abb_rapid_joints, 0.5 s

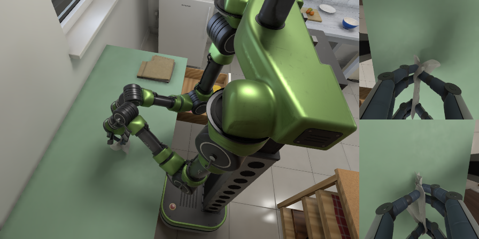R joints -27 1 119 -16 -87 -156, 461 -57 299, -7 0 -100, -100 1 7, 0, tips 0 -7 142, 12 11 145, -12 10 144. L joints -29 3 117 -16 -87 -155, 462 36 299, -7 -1 -100, 100 -2 -7, 0, tips 0 5 142, 12 -9 145, -12 -9 145. Torso joints 657. Base. Camera 204 494 1190, 0 -58 -82, -99 -13 9
T_ROB_R: MoveAbsJ [-27.0,1.5,118.8,-16.1,-87.4,-156.2], vmax, fine, tool0;
T_ROB_R: g_MoveTo 0.4;
T_ROB_R: Set_thumb [0.0,-6.6,141.5];
T_ROB_R: Set_index [11.5,11.3,144.8];
T_ROB_R: Set_middle [-11.5,10.4,144.5];
T_ROB_L: MoveAbsJ [-29.4,3.0,117.1,-16.0,-87.4,-155.5], vmax, fine, tool0;
T_ROB_L: g_MoveTo 0.0;
T_ROB_L: Set_thumb [0.0,5.4,141.9];
T_ROB_L: Set_index [11.5,-8.9,145.1];
T_ROB_L: Set_middle [-11.5,-8.8,145.1];
Set_torso [657.4];
Set_base [0.0,0.0,0.0];

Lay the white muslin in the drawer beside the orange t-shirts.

T_ROB_R: MoveAbsJ [-26.9,1.7,118.4,-16.1,-87.3,-156.4], vmax, fine, tool0;
T_ROB_R: g_MoveTo 0.0;
T_ROB_R: Set_thumb [0.0,2.7,137.0];
T_ROB_R: Set_index [11.5,1.5,140.9];
T_ROB_R: Set_middle [-11.5,0.9,140.3];
T_ROB_L: MoveAbsJ [-29.0,3.1,116.7,-15.8,-87.3,-155.8], vmax, fine, tool0;
T_ROB_L: Set_thumb [0.0,-5.3,136.8];
T_ROB_L: Set_index [11.5,2.3,140.1];
T_ROB_L: Set_middle [-11.5,2.6,140.2];
Set_base [-106.1,-98.7,-0.2];
